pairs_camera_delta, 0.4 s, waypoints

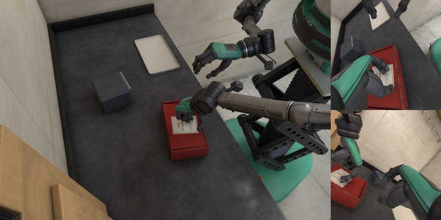R 129 -127 842, -60 57 57, -78 -27 -56, 44, tips 15 17 124, 24 76 125, 7 76 125, -10 40 66, -21 39 60. L 95 43 816, 10 72 69, 49 56 -66, 38, tips 16 -20 124, 24 -73 125, 7 -72 125, -10 -41 66, -22 -39 60. Base. Camera 743, 0 -61 -79

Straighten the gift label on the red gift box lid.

R: position x=+0 y=+1 z=-1 grip=-1 thumb thumb_x=+0 thumb_y=+0 thumb_z=+0 index index_x=+0 index_y=+0 index_z=+0 middle middle_x=+0 middle_y=+0 middle_z=+0 ring ring_x=+0 ring_y=+0 ring_z=-1 little little_x=-1 little_y=+0 little_z=-1 | L: position x=-20 y=+12 z=-9 rotation rx=+0.0 ry=+0.2 rz=-0.1 grip=+2 thumb thumb_x=+0 thumb_y=+0 thumb_z=+0 index index_x=+0 index_y=-1 index_z=+0 middle middle_x=+0 middle_y=-5 middle_z=+1 ring ring_x=+0 ring_y=+0 ring_z=+0 little little_x=+0 little_y=+0 little_z=+0 | base forward=+0 left=+0 turn_left=+0.0
